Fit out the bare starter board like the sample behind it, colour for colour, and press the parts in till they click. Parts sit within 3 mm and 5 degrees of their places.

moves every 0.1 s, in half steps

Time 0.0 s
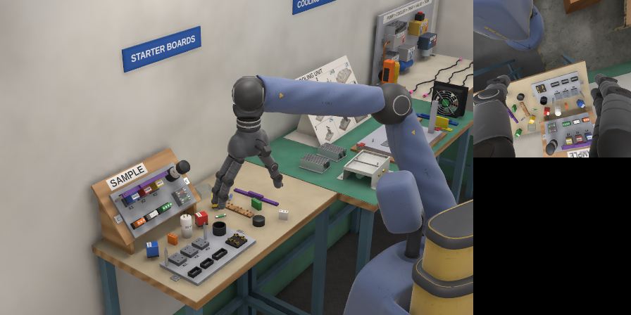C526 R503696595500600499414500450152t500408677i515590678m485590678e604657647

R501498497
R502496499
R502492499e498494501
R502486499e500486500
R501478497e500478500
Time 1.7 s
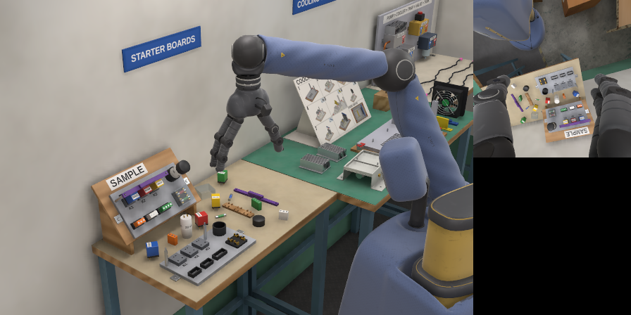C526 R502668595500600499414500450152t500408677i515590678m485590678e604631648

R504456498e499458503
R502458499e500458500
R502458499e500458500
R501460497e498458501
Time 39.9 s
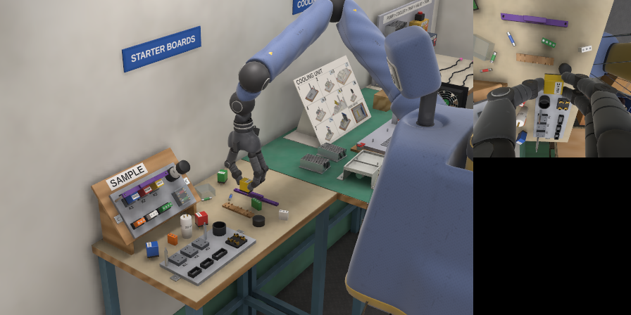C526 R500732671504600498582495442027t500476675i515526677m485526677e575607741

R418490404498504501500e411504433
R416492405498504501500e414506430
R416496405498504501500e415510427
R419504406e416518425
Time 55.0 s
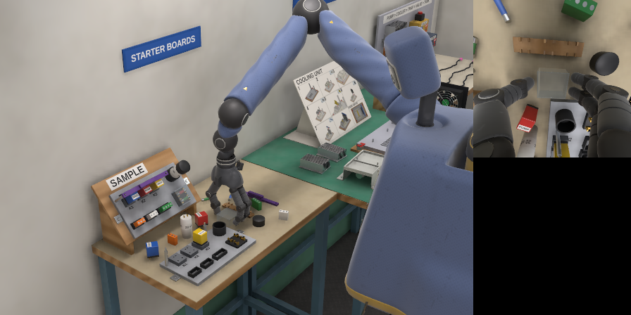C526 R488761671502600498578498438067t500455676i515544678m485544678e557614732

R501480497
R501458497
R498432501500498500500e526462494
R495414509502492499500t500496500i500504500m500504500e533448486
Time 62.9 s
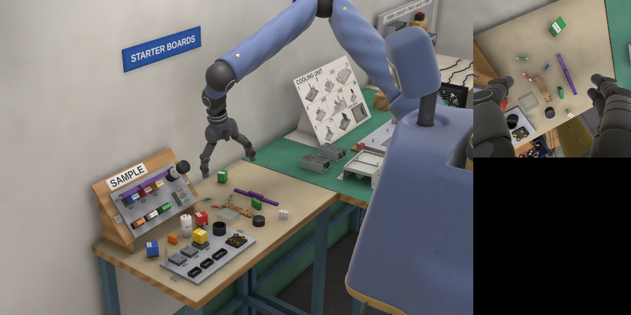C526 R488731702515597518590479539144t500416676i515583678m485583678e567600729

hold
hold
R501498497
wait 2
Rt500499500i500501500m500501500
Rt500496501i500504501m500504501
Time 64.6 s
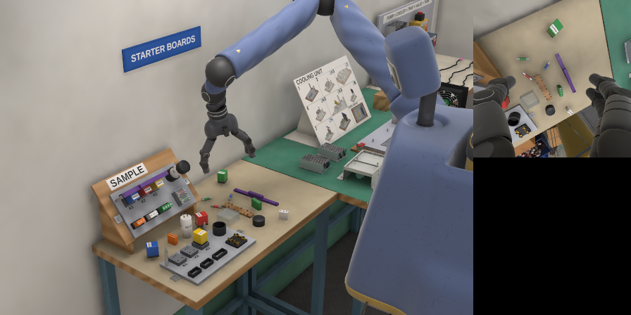C526 R488727702515597517591480535135t500420677i515578678m485579678e568598728

R494486492503528507500t500507500i500488500m500489500
R493494490504540509500t500506500i500488500m500489500e500506504
R493502488503552512500t500506500i500488500m500489500e501492493
R492504486504562514500t500506500i500488500m500489500e502496499
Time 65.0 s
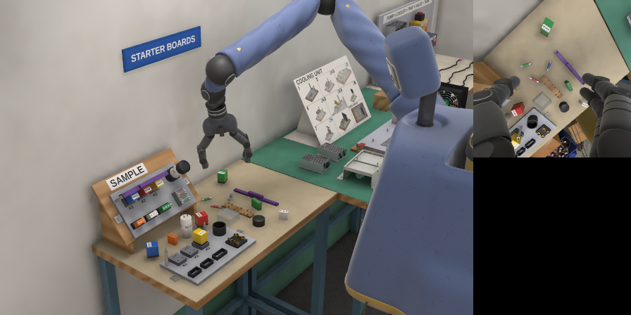C526 R486726700513598515599486505114t500428677i515564678m485566678e569597728

R491506484504572516500t500507500i500488500m500489500e499518518
R489512485503578516500t500508500i500488500m500489500e498536531
R487514486502580514500t500509500i500488500m500489500
R489514485502580514500t500509500i500488495m500488499
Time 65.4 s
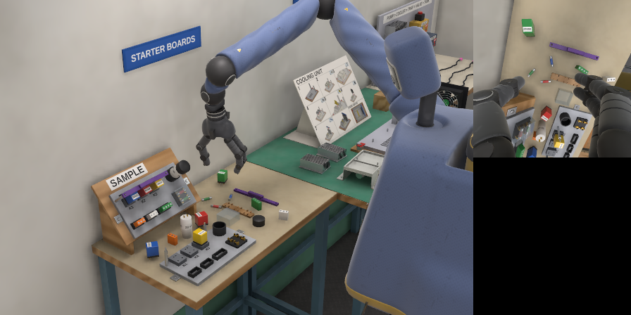C526 R484729698510599511587497451091t500438677i515550678m485553678e569602732

R490514482500580515500t500509500i500488490m500488494
R490518482499580513500t500509500i500487483m500488488e497542534
R489520485498582512500t500509500i500489487m500487484e495538528
R488522481498582512500t500510496i500490492m500489488e495516509
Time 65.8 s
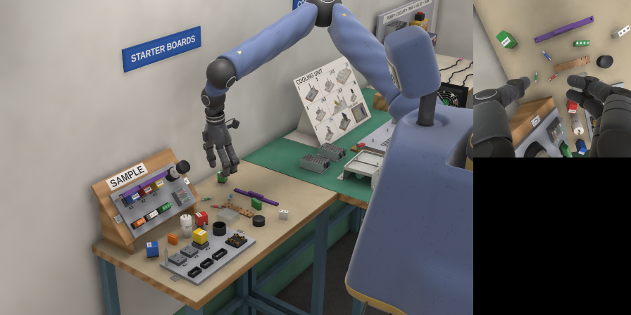C526 R481733694506600506545503411063t500449677i515533662m485535664e568610739

R490526482498582510500t500512489i500490497m500490493e498518510
R490528482498580510500t500512485i500489499m500491498e495534519
R489536485497576508500t500512486i500494500m500494499e492552532
R491546489496570506500t500510491i500495500m500494499e490558533
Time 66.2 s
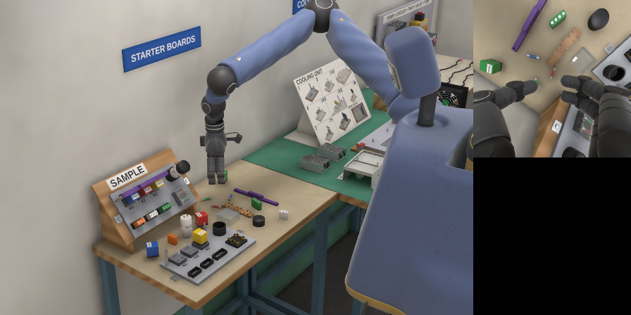C526 R479741691502600502491503400037t500465661i515523660m485526660e567615742

R492558491496554506500t500508496m500495500e486560530
R496566491497536503500t500506499m500495500e484558524
R499564492499520503500t500505500e484550518
R500558496t500507500e486544513
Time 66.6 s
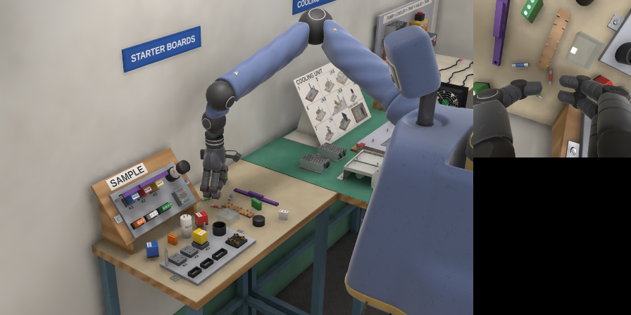C526 R478754690501600500467501405026t500473658i515521660m485521660e563626746

R501542497t500503499i500499499m500499499e491532508
R501526497500500500500t500506498i500495498m500496498e494522507
R499512498t500501500i500499500m500499500e495514504
Rt500504499i500496499m500496499e497510503
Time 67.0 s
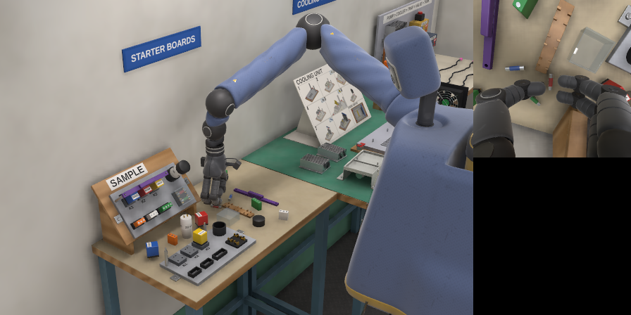C526 R478760690501600500467501406018t500477657i515518659m485519659e561631747

Rt500500501i500502501m500502501
hold
hold
Rt500500501
R499506498
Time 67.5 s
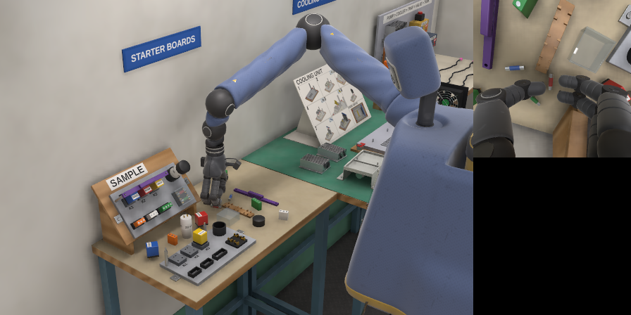C526 R478760690501600500467501406019t500478658i515520660m485520660e561631747

R497522503498498501500
R495534504
R499534503
R501524497e492514501
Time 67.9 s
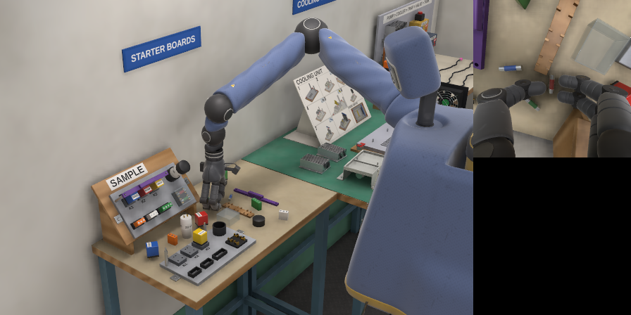C526 R477766691501600499468500405019t500478659i515520660m485520660e560635748

hold
hold
R501498497
Rt500506500i500495500m500495500
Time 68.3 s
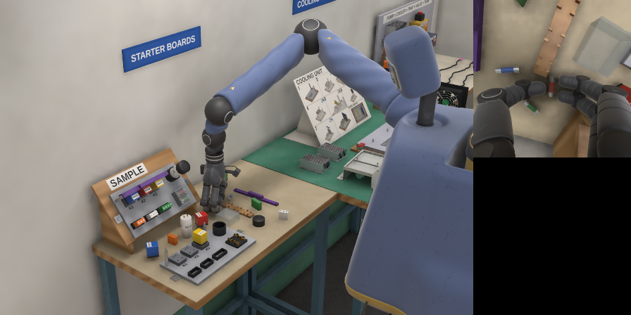C526 R478767691500600500468500405019t500478659i515520660m485520660e560635748

hold
hold
Rt500504500i500495500m500495500
Ri500495500m500495500
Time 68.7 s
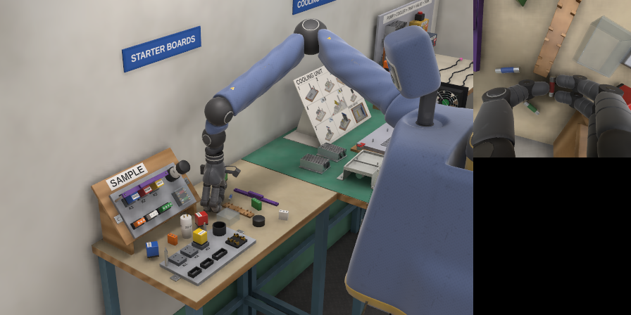C526 R478767691500600500468500405008t500484659i515515660m485515660e560635748

Rt500503500i500495500
Rt500499499i500495500m500495500
Rt500501498i500500499m500500499
Rt500503498i500499499m500499499
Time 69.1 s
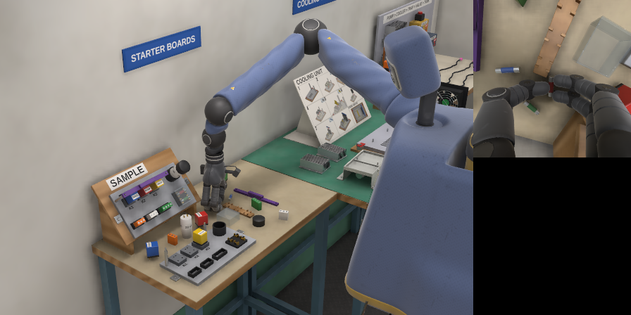C526 R478767691500600500468500405004t500484659i515511660m485511660e560635748

Rt500505497i500499498m500499498
Rt500504498
Ri500497499m500497499
Rt500502500i500498500m500498500
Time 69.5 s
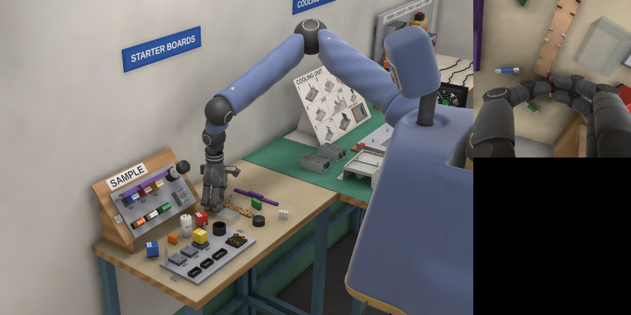C526 R478767691500600500468500405003t500486658i515512659m485512659e560635748

hold
Ri500498499m500498499
R501494497
R501488497
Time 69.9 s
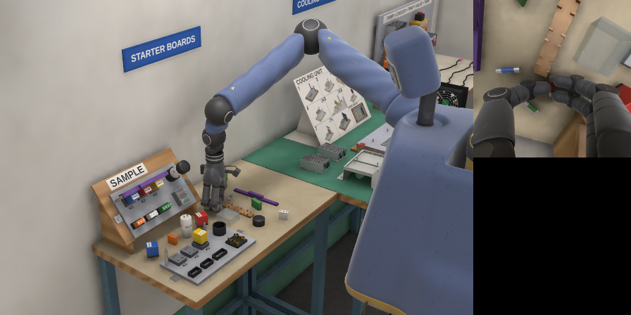C526 R478767691500600500468500405002t500486658i515511660m485511660e560635748

R501480497
R501472497t500503498i500497499m500497499
R500458496t500504498
R501442493500496500500
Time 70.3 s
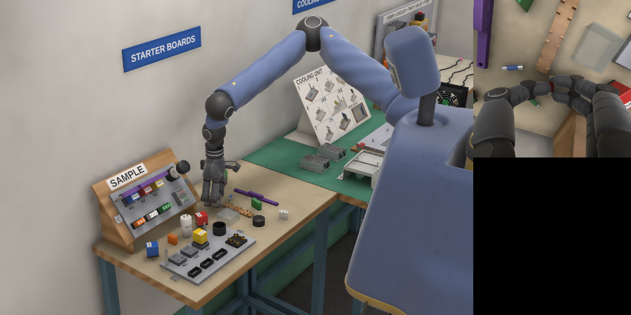C526 R478762691500600500468500405002t500486659i515511660m485511660e562632748

R506434478503488501500e511456485
R510438457503476501500
R518450429504460500500
R525464409504444500500
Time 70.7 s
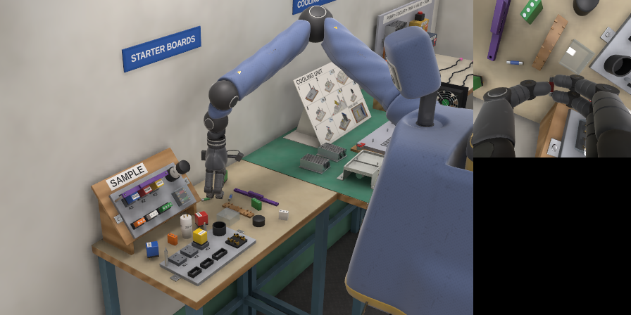C526 R480750683499600501485501401002t500486659i515511660m485511660e562623743

R528476392504434500500e471462452
R532484380504426500500e462462440
R532492376506424500500e453466431
R533498378506426500500e453472429
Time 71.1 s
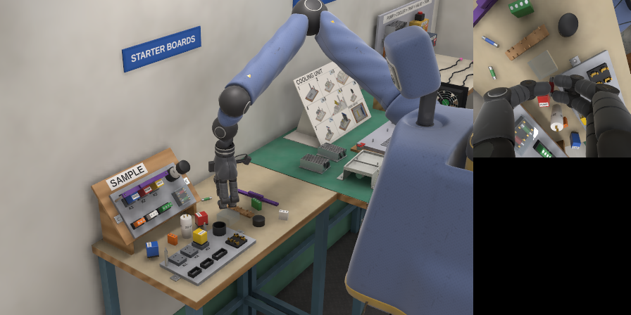C526 R486746660497600504535505406002t500486659i515511660m485511660e555614730

R529504390506432500500
R526510407506442500500
R519522427504456498500
R513536449502470499500
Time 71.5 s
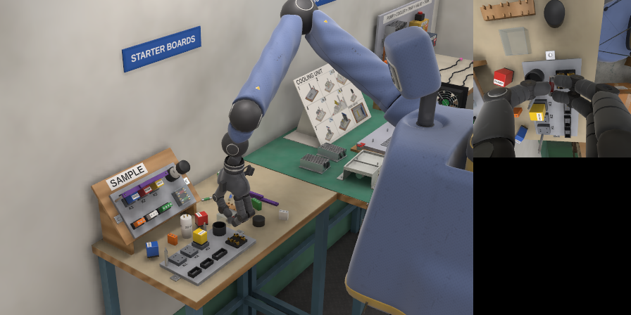C526 R491749640495600507570509429002t500486659i515511660m485511660e546611716

R507542471500482500500
R503538488
R500524496e488516498
R501510497
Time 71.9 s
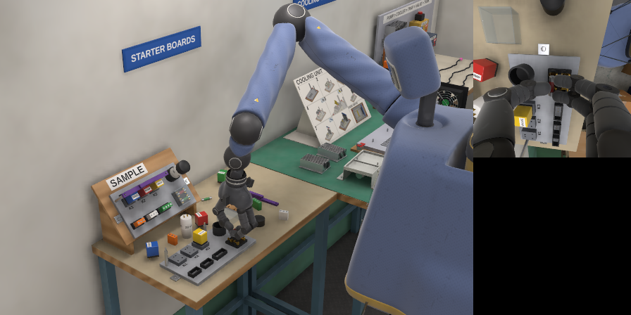C526 R492757637495600507576509435002t500486659i515511660m485511660e541615714

R501500497
hold
hold
hold
hold
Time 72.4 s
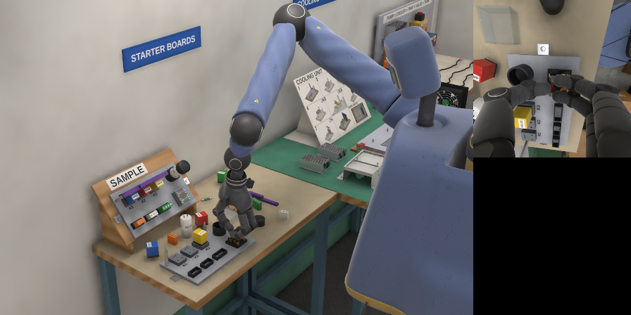C526 R492757637494600507576509435002t500486659i515511660m485511660e541615714

hold
R500502496
R500506496498502501500
R500510496i500496497
R499512498
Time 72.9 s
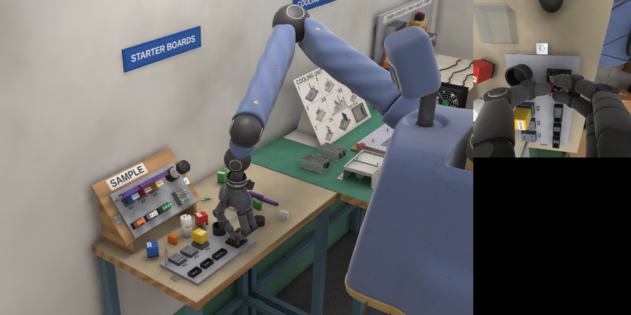C526 R492758637494600506575508434002t500486659i515511660m485511660e540616715

R499510498
R501508497
hold
hold
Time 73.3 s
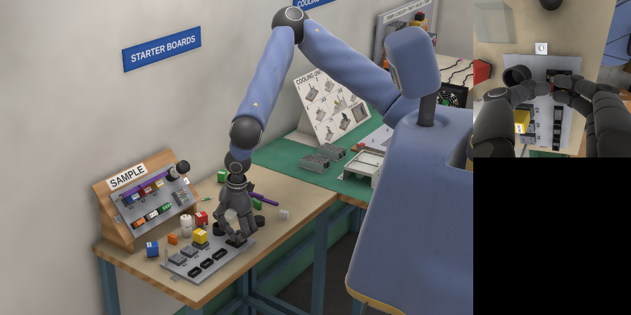C526 R492760637494600506575509435002t500486658i515511659m485512660e540618715

hold
R501500497i500496498m500495497
R502498499t500505498
hold
Rt500503499i500497499m500496498
Rt500501499i500499499m500499499
Rt500499500i500501500m500501500
Rt500497500i500502500m500502500
Rt500496500i500504500m500504500
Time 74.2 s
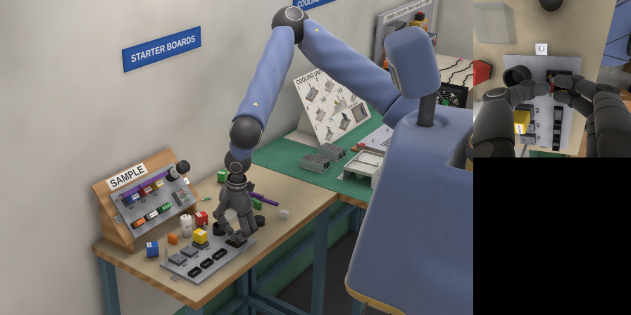C526 R492760637494600506575508434005t500485658i515512659m485513660e540617715

Rt500496500i500504500
Rt500498500m500504500
hold
hold
Rm500502501
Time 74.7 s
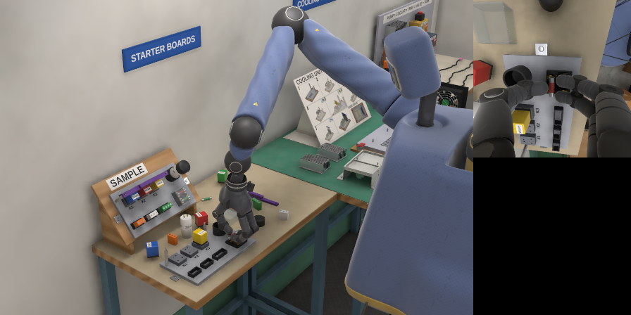C526 R492760637494600506575508434012t500482658i515516659m485517659e540618715

hold
R501494497500498500500
R501488497500496500500t500505500i500497501m500497501
R501484497500494500500i500496500m500496500
R500486496500494500500t500505500i500496500m500495500
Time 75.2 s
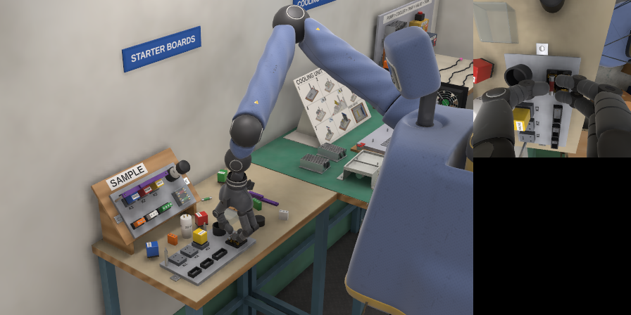C526 R493758637494600506577508436007t500485658i515514660m485515660e541616715

R498490496t500504500i500495500m500495500
Rt500503500i500495500m500495500
Rt500503500i500495500m500495500
Rt500499500i500499500m500499500
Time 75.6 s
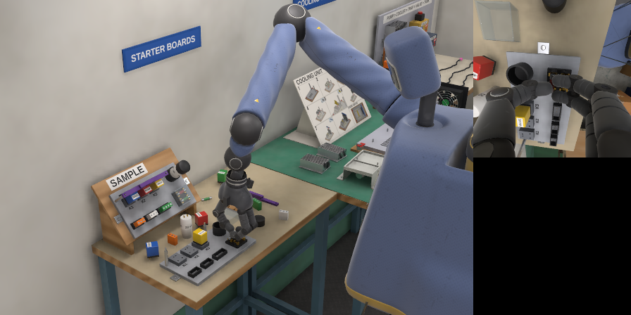C526 R492757637494600505578508437000t500489659i515508660m485509660e541616715

Rt500502499i500499499m500498499
Rt500504497i500497498m500497498
Rt500506497i500496498m500496498
Rt500504498
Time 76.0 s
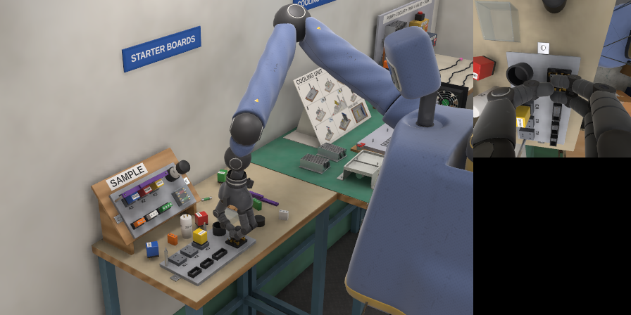C526 R492757637494600505578508437000t500492657i515506659m485507659e541616715

R501500497t500505498i500496498m500496498
R501504497t500502499i500498499m500498499
R501510497t500499501i500500501m500500501
R501512497
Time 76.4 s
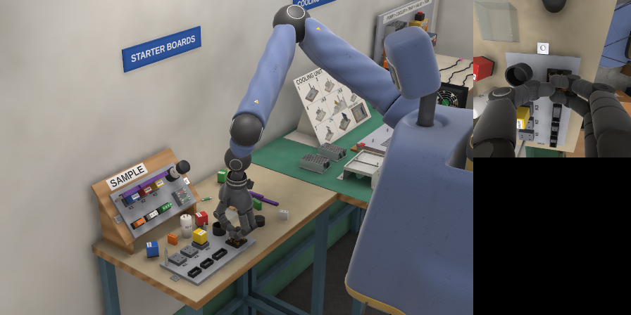C526 R492758637494600505578508437000t500493657i515506659m485506659e541617715

R501512497
R499516498t500503498i500497499m500498499
R499522498t500511493i500491495m500491495
R499526498500500500500t500518488i500485491m500486492
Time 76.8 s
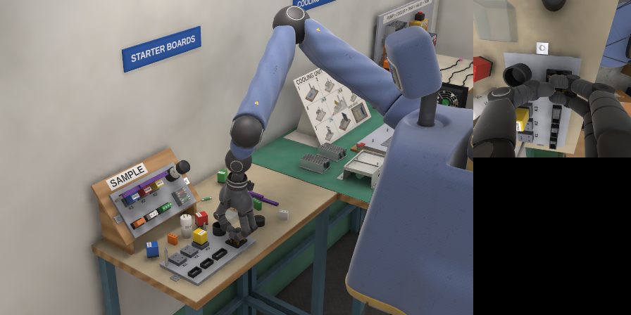C526 R492759637493600505578508437000t500493655i515504657m485505656e540618716

R499526498t500518489i500485492m500486493
R499520498i500486494
hold
Rt500515492
Ri500487494
R500516500
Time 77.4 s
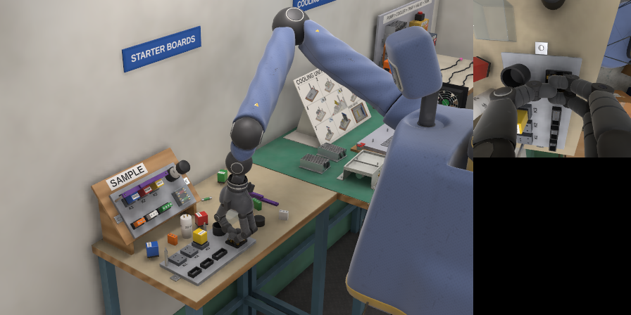C526 R493761637493600505577509437000t500496653i515503655m485503655e540619716

R500504500e500500500
R500488500
R498460501t500514491
R498436505i500486492
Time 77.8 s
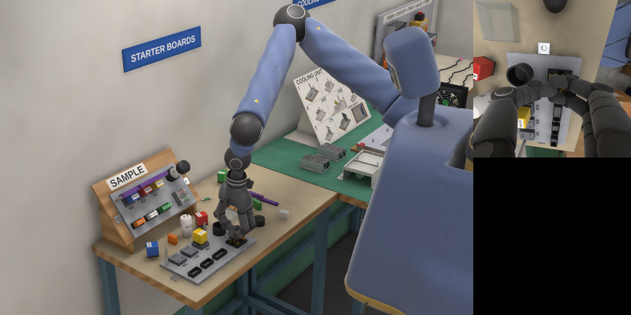C526 R492756637494600505578508437000t500496655i515503657m485504657e541616716

R493432525500506500500t500507494i500493496m500494496
R485446547499510498500t500493501i500507501m500507501e544474533
R473464574497516499500t500483505i500516503m500516503e548490547
R465478597497520497500t500483505i500516503m500516503e548502556
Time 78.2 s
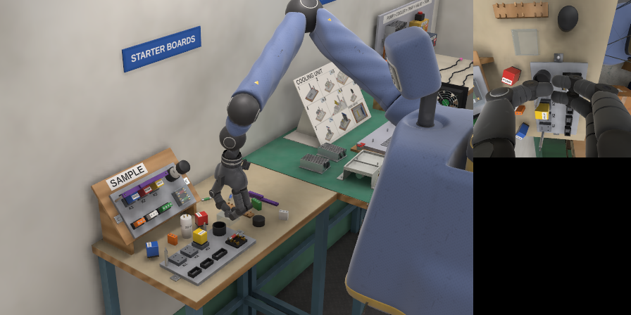C526 R488746649494600504572507431003t500486658i515512659m485513659e551610722

R462490610497522497500t500488502i500512502
R459494613497522497500t500495500
R461500614497522497500
R460504615499522498500e529520542
